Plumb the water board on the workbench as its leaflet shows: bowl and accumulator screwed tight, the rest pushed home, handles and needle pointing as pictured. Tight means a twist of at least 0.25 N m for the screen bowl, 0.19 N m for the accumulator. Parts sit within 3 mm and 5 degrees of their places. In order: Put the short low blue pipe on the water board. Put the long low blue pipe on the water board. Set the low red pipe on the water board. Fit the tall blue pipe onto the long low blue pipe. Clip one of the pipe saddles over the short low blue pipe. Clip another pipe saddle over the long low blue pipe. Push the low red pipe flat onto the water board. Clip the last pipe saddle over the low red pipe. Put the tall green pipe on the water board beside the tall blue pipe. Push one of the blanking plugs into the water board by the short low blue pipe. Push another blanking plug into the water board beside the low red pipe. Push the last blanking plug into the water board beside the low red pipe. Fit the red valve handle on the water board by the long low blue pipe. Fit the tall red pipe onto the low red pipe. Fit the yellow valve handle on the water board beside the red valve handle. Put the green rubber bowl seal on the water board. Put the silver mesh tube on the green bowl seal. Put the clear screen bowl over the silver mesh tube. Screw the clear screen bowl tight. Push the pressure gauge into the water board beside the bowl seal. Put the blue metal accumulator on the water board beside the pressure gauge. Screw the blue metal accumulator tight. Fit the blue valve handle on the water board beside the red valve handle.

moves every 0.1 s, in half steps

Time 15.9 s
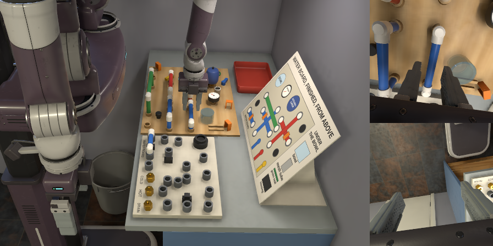C539 R457646363500600500498500600094e455521378 L519690506500600501600500501035e518564506

L498526500
L498518502
L500510502
hold
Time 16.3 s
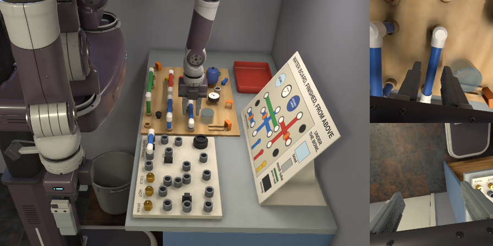C539 R457646363500600500498500600094e455521378 L519695506500600501600500501035e519568506

L498500500
hold
hold
hold
L500498502498500500465
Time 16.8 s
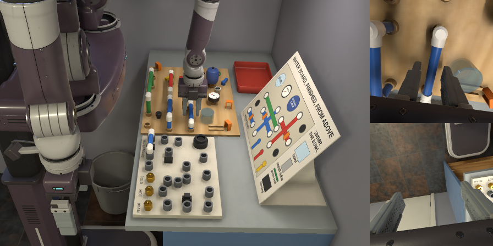C539 R457646363500600500498500600094e455521378 L519695506500600500600500501035e519568506

hold
L498500502
hold
L498488500
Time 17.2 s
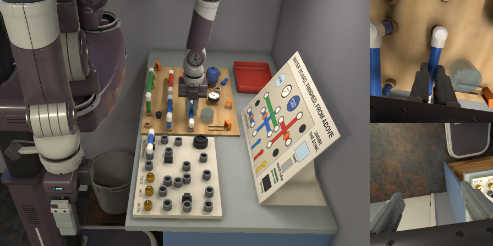C539 R457646363500600500498500600094e455521378 L519695506500600500600500501014e519568506

L498464500500500500500
L494444488
L486436462
L479440430
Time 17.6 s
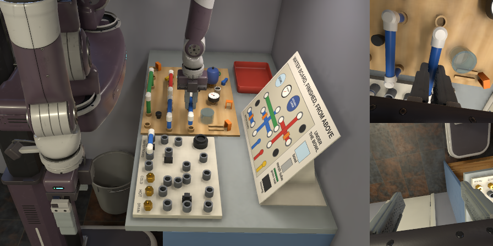C539 R457646363500600500498500600094e455521378 L517683500500600500600500501014e516558502

L471452404
L465462390
L463466386500500500500
L463478386
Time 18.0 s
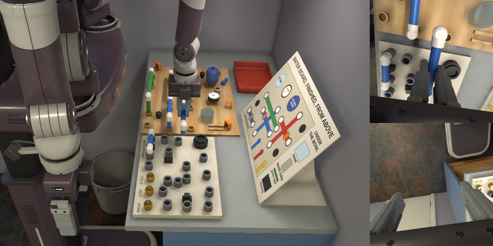C539 R457646363500600500498500600094e455521378 L511676479501600501600499501014e507549481

L465500388
L467522390
Re500500498 L471536394e451542421
Re500500496 L477538406e451544441
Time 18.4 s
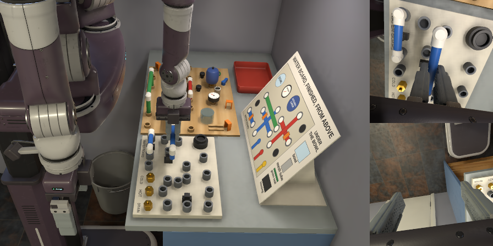C539 R457646363500600500498500600094e455521378 L504680456500600501600500501014e498554461

L485530424
L489520446
L492514468
L496506486
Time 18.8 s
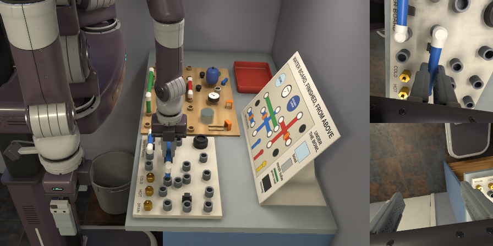C539 R457646363500600500498500600094e455521378 L501685443500600500600500501014e493560453

hold
hold
hold
L500502500
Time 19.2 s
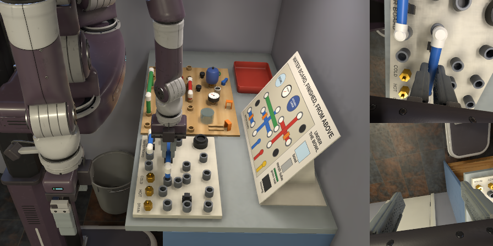C539 R457646363500600500498500600094e455521378 L501686443500600500600500501014e493560452

L500508500
L498510500
L498510502
L498510502
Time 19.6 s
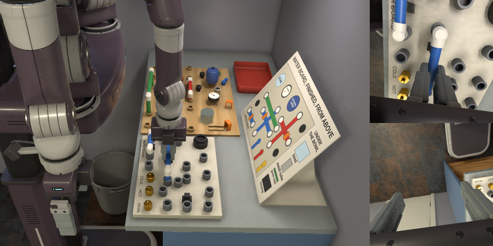C539 R457646363500600500498500600094e455521378 L501688443500600500600500501014e493562452

L500510502
L500510502
L498510502
L498510502
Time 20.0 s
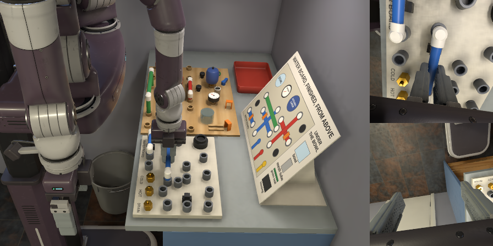C539 R457646363500600500498500600094e455521378 L501690443500600500600500501014e494564451

L498510502
L500510502
L500510502
hold
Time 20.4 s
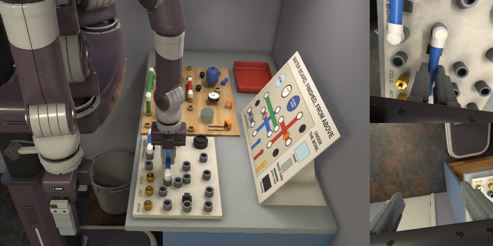C539 R457646363500600500498500600094e455521378 L501692443500600500600500501014e494566451

hold
hold
L500500502500500500500
hold
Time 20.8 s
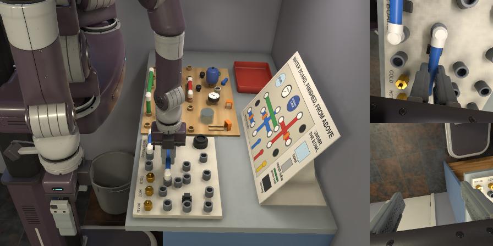C539 R457646363500600500498500600094e455521378 L501692443500600500600500501014e494566451

hold
hold
L500498502
hold
hold
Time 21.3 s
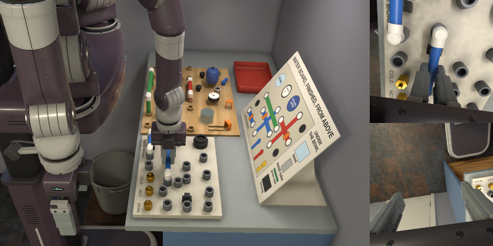C539 R457646363500600500498500600094e455521378 L501692443500600500600500501014e494566451

hold
L498500502500500500515
hold
L500498502
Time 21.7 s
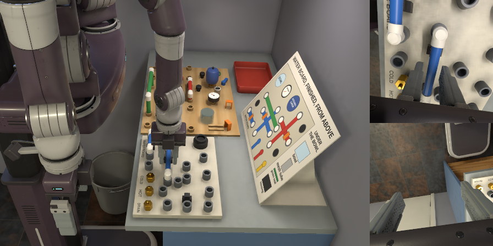C539 R457646363500600500498500600094e455521378 L501692443500600500600500501029e494566451

L500482502
L500462502
L504452528
Re500500500 L509454564e524452538
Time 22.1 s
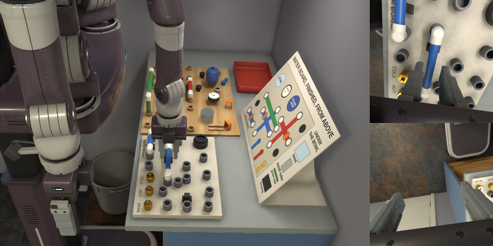C539 R457646362500600500498500600094e455521378 L501685445500600500600500501029e494560453

L515468598
L521482622
L522492636
L522494638
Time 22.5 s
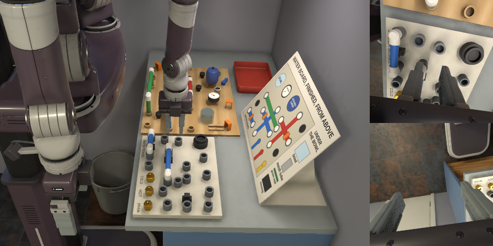C539 R457646363500600500498500600094e455521378 L505681465500600499600500501029e504554471

L520496636
L520498636502500500500
L520500636
L520500636
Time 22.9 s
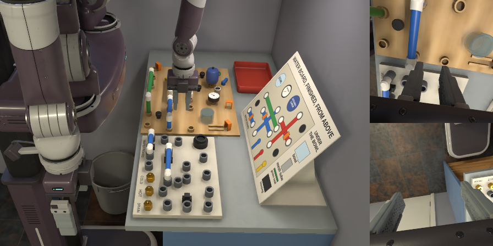C539 R457646363500600500498500600094e455521378 L510680494500600499600500501029e512554498

L520506636
L521514634
L521520630
L521524626
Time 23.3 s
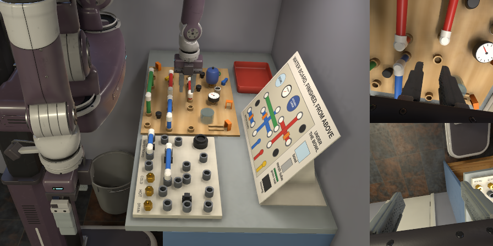C539 R457646363500600500498500600094e455521378 L515683526500600500600500501029e511556525

L517522606
L513518582
L509510554
L504504532
